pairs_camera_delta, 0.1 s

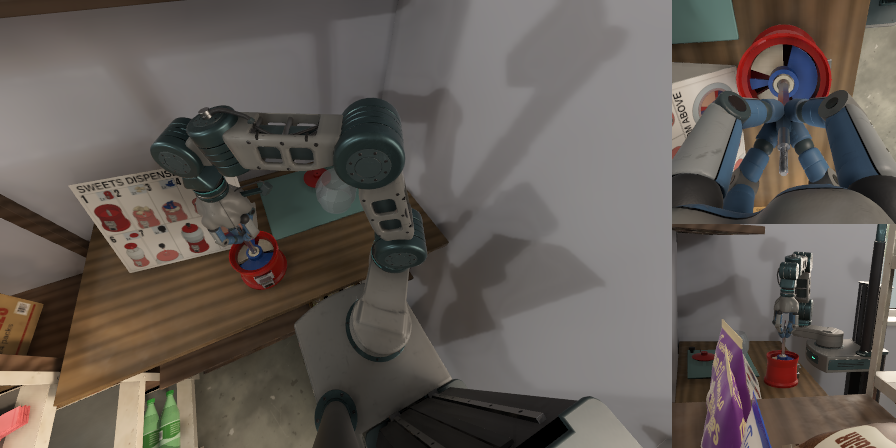R -240 25 574, 0 56 83, -44 75 -50, 7, tips 0 -13 157, 13 0 157, 0 13 157, -14 0 157. Base. Camera 707, 0 -56 -83

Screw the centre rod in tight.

position x=+0 y=-1 z=-1 rotation rx=+0.0 ry=+16.4 rz=+24.3 grip=-7 thumb thumb_x=+0 thumb_y=+20 thumb_z=-12 index index_x=-28 index_y=+0 index_z=-19 middle middle_x=+0 middle_y=-27 middle_z=-18 ring ring_x=+28 ring_y=+0 ring_z=-19 | base forward=+0 left=+0 turn_left=+0.0
